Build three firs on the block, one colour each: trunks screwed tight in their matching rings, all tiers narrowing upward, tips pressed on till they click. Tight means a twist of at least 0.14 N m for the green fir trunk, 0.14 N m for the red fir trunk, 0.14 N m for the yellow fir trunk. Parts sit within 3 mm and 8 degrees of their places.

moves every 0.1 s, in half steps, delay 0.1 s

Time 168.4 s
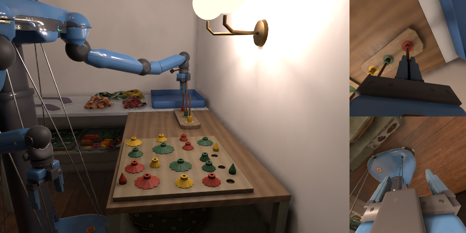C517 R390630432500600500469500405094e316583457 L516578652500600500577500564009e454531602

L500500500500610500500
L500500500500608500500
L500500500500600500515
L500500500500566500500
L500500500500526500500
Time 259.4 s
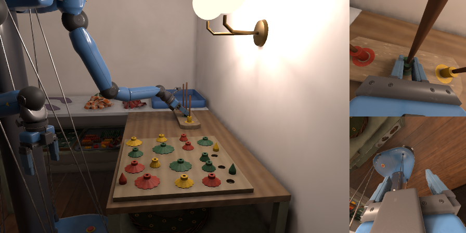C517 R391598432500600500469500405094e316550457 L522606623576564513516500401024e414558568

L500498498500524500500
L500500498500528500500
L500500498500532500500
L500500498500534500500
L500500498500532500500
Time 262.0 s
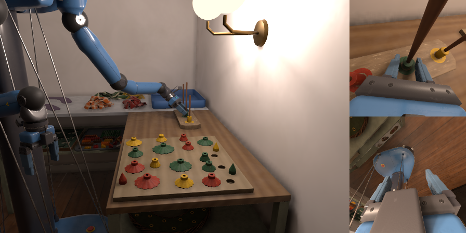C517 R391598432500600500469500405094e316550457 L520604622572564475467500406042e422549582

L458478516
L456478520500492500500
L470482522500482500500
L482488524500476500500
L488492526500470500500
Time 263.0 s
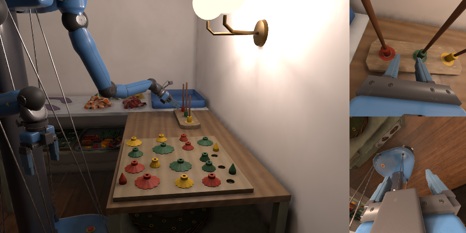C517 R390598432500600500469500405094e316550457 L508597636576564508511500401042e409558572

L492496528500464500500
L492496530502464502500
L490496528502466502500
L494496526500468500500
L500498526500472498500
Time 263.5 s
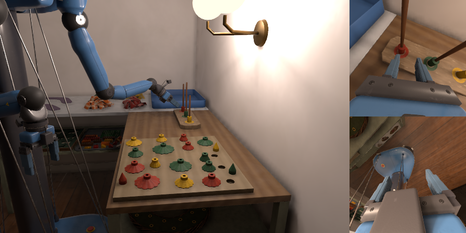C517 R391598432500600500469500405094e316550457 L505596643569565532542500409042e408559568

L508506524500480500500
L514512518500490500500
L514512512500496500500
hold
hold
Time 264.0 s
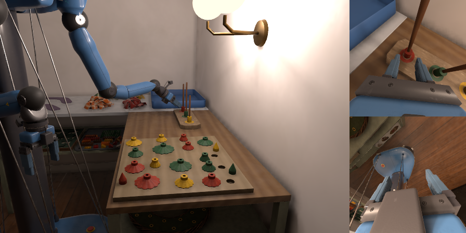C517 R391598432500600500469500405094e316550457 L508598648566564539551500414042e411558570

hold
hold
hold
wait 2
L508508504
L520516512
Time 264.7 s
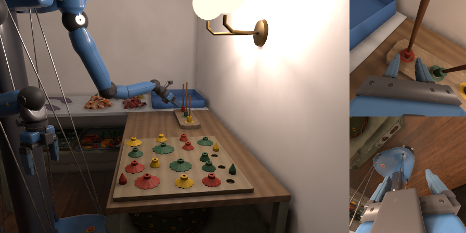C517 R391598432500600500469500405094e316550457 L508599648566564539551500414042e412558570

L532522518
L538524522
L534522520
L524516514
L510508506
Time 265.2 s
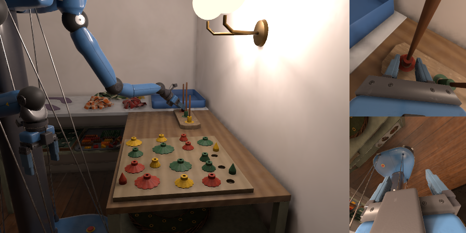C517 R391598432500600500469500405094e316550457 L517605653566564539551500414042e420552577

L502500502
hold
L500498500500500500460
L500500500500500500460
L500500500500500500460
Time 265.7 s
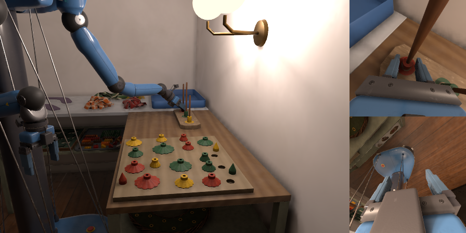C517 R390598432500600500469500405094e316550457 L518605653566564539551500414042e421552578

hold
L498500500500500500470
hold
hold
L500500500500504500500
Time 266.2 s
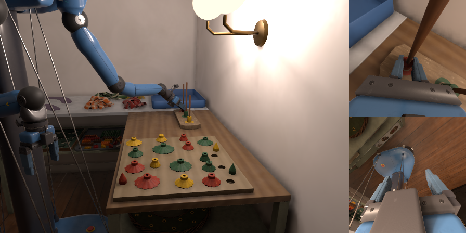C517 R391598432500600500469500405094e316550457 L518605653566564539551500414025e421552578

L500500500500510500500
L500500498500518500500
L500500498500524500500
L500500498500528500500
L500500498500532502500
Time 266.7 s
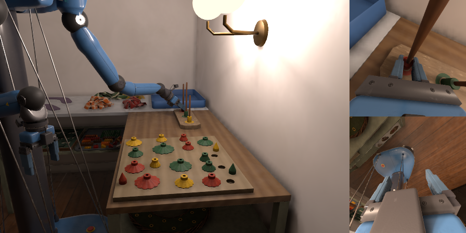C517 R390598432500600500469500405094e316550457 L518605653572564527535500406025e421550582

L500500498500534502500
L500500498500532500500
L500500498502530500500
L500500498502528500500
L500500498500522500500
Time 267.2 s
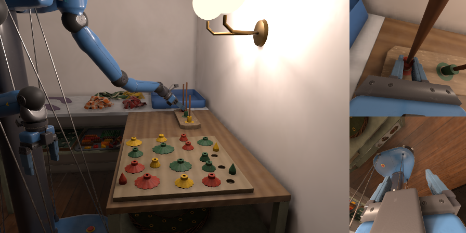C517 R390598432500600500469500405094e316550457 L518605652577564505507500400024e424544591

L500500500500514500500
hold
hold
L500498500500502500517
hold
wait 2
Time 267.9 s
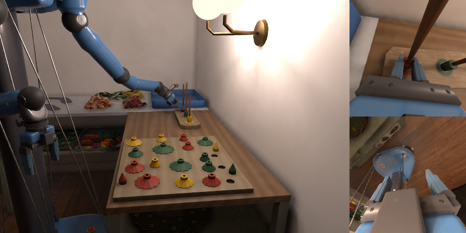C517 R391598432500600500469500405094e316551457 L518605652577564501501500400024e425541593

hold
hold
hold
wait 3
L496500498
L486494498
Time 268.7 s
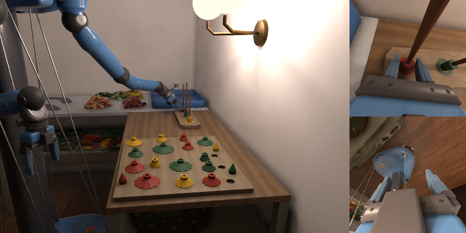C517 R391598432500600500469500405094e316550457 L518605652577564500501500400041e425542593

L474488500
L462480496
L456478486
L462480456500506500500
L472484424500512500500
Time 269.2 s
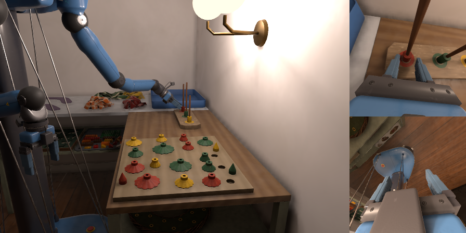C517 R390598432500600500469500405094e316550457 L509601649577564500500500400041e415551585

L482488402500514500500
L488490394500516500500
L490492392500516500500
L492494392498516500500
L492494392498516500500
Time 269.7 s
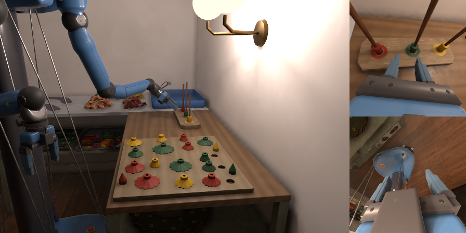C517 R391598432500600500469500405094e316551457 L504598622576565490487501401041e405560567

L490494392500516500500
L490494390500516500500
L492494392498516498500
L492494392498516498500
L492492394500516500500
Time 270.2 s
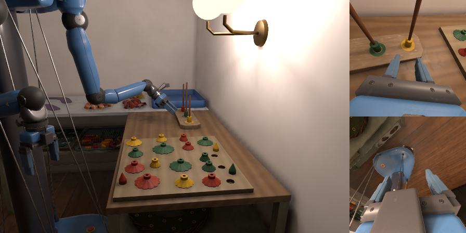C517 R391598432500600500469500405094e316551457 L502596593574564479473500404041e395564554

L490492394500516500500
L490494394498516500500
L490494394498516500500
L490494392500516500500
L490494394500516498500
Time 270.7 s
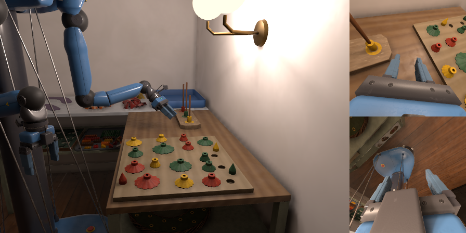C517 R390598432500600500469500405094e316550457 L499594563570565469459500409041e386564546

L488494394498518498500
L486496394498518500500
L486496394498516500500
L484496394498516500500
L484494396500516500500
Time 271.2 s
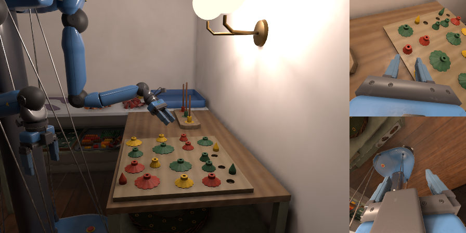C517 R390598432500600500469500405094e316550457 L495593533564564458446500416041e379564546

L484496396500516500500
L484496396498516500500
L482502400498516500500
L484510410500514500500
L490518440500510500500
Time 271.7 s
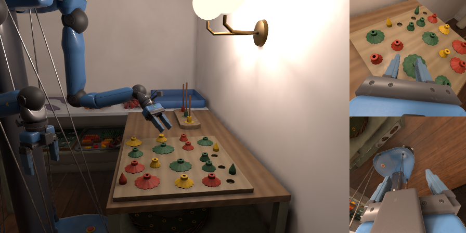C517 R390598432500600500469500405094e316550457 L491593505557565450434500425041e379564548

L496522472
L500516492498502500500
hold
L500500500
hold
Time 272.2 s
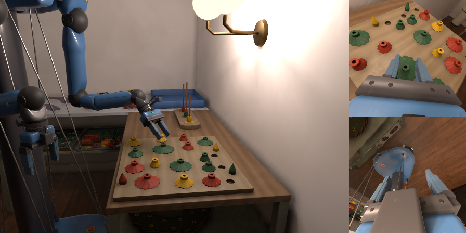C517 R390598432500600500469500405094e316550457 L490597499556564447431500427041e379564548

hold
L502506500
L502516500
L500528500
L500534500
L500528500
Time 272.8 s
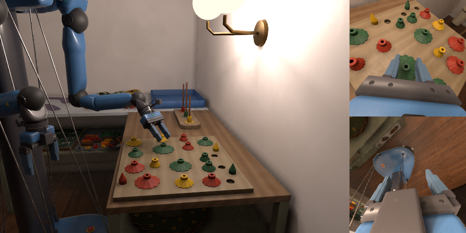C517 R390598432500600500469500405094e316550457 L490601499556564447431500427041e379564548

L500520500500500500460
L500512500500500500460
L500504500500500500460
hold
hold
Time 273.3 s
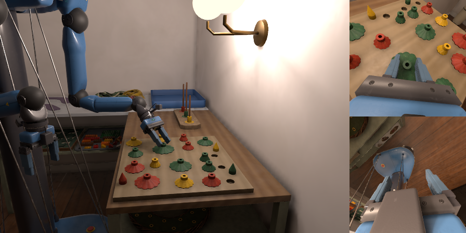C517 R390598432500600500469500405094e316550457 L490605499555564447431500427039e380564548

L500500500500500500468
hold
hold
L500488500
L500474500
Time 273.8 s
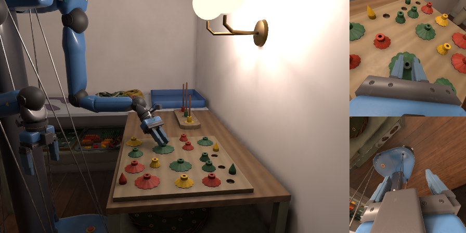C517 R390598432500600500469500405094e316550457 L490605499555564447431500427024e380564548

L500456500
L500444500
L500452500
L500468500
L500484500
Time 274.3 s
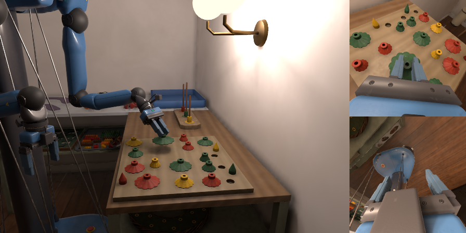C517 R390598432500600500469500405094e316550457 L490593499555564447431500427024e380564548

hold
hold
L504492514500498500500
L508484530500494498500
L514472554500488498500
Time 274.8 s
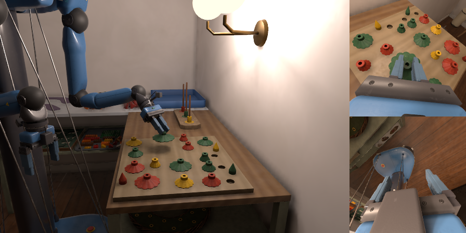C517 R391598432500600500469500405094e316550457 L491591502557564448433500426024e380564548

L520464576500484500500
L524458590500482502500
L526454594500480500500
L526452596502480500500
L526452596502480500500
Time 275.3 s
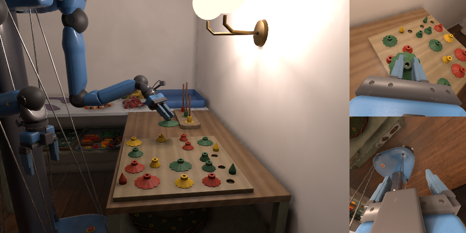C517 R391598432500600500469500405094e316550457 L497579526565564458446500416024e382564546

L526452596500478500500
L526454596500478500500
L526454598502480500500
L526454598502480500500
L526454598500480500500
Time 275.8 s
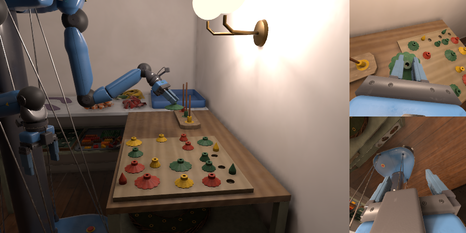C517 R390598432500600500469500405094e316550457 L504566553571564472463500407024e393564549

L526454596500480500500
L526454596500480500500
L526454596500480500500
L526452596500480500500
L524452596502478500500
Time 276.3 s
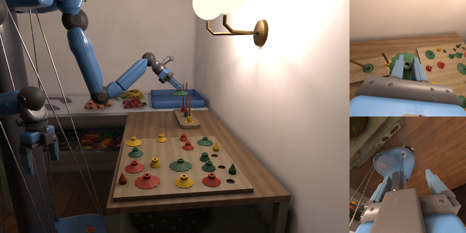C517 R391598432500600500469500405094e316550457 L511554580575564485481499402024e408561558

L524456596502478500500
L526460598500480500500
L526464600500480500500
L526472602500478500500
L524484602502478500500
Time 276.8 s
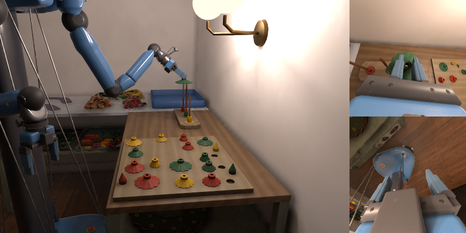C517 R391598432500600500469500405094e316550457 L518544607577564500501499400024e421554571

L522496592502482500500
L516506564500488500500
L508514536500492500500
L504510512
L500504500
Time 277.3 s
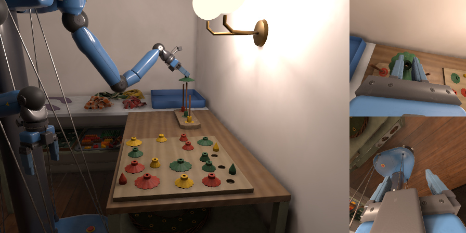C517 R391598432500600500469500405094e316550457 L522545623576564508511500401024e424551576

hold
hold
L502508500
L502518502
L500526500
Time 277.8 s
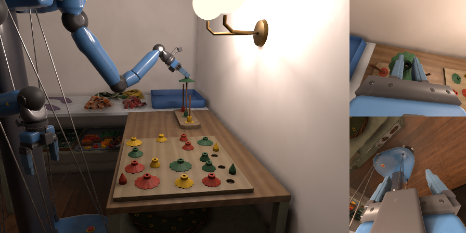C517 R391598432500600500469500405094e316550457 L522547623576564508511500401024e424551576

L500532500
L500550500
L500568500
L500586500
L500598500
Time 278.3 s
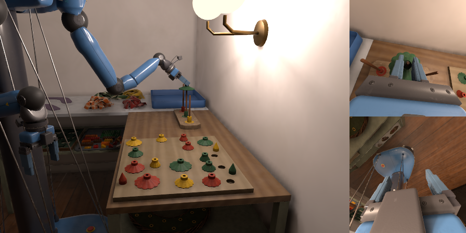C517 R390598432500600500469500405094e316550457 L522563623576564508511500401024e419555572

L500604500
L500602500
L500592500
L498580500
L500554500
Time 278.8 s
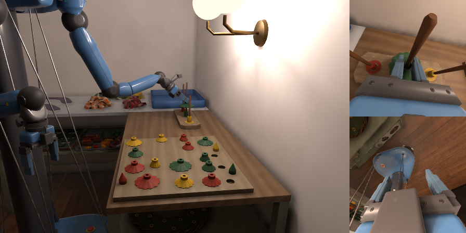C517 R390598432500600500469500405094e316550457 L522590623576564508511500401024e415557569

L500530500500500500518
L500512500
L498504500
hold
hold
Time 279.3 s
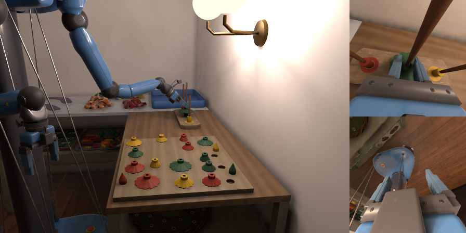C517 R390598432500600500469500405094e316550457 L522594623576564508511500401042e414557569

hold
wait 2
L488492498
L474486496
L460482490
L456478480500502500500
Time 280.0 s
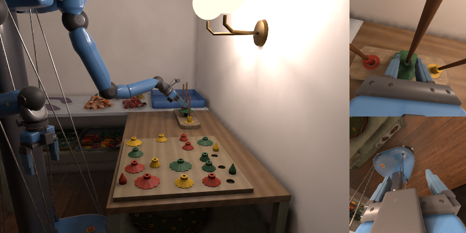C517 R391598432500600500469500405094e316550457 L517591622576564508511500401042e410559566

L460484452500510500500
L468492422500516500500
L476498402500520500500
L480498394500522500500
L482500390500524500500
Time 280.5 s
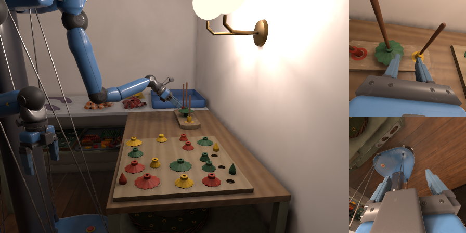C517 R391598432500600500469500405094e316551457 L508589600577564498497500400042e399563556

L482502390500524500500
L482502390498522500500
L482500392498522500500
L482500392500524500500
L482500392500524500500
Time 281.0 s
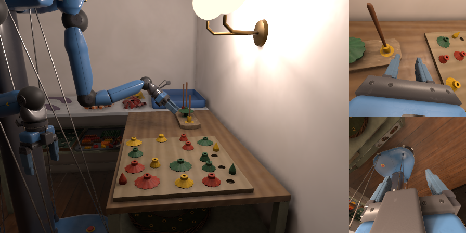C517 R390598432500600500469500405094e316550457 L503589570574565481475500403042e388564548

L482500392498524500500
L480502392498524500500
L480502392500522498500
L482500392500522498500
L482500392498524500500
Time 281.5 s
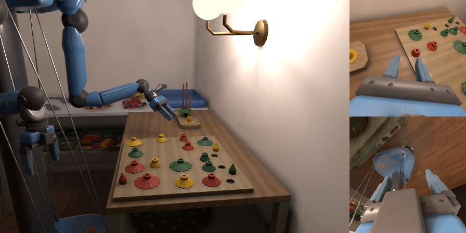C517 R390598432500600500469500405094e316550457 L498590540569564466455501411042e380564545

L482500392498524500500
L482500392500522500500
L480502392500522500500
L480502392498524500500
L482502394498524500500
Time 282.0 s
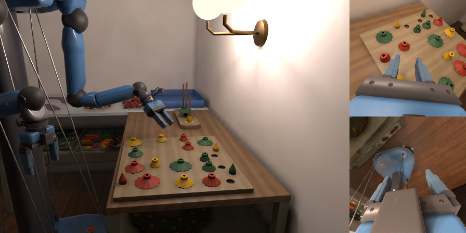C517 R390598432500600500469500405094e316550457 L493590510560564452437501422042e379564548

L482502392498522500500
L482502392500522500500
L482502392500522500500
L480502392498522500500
L480502392498524500500
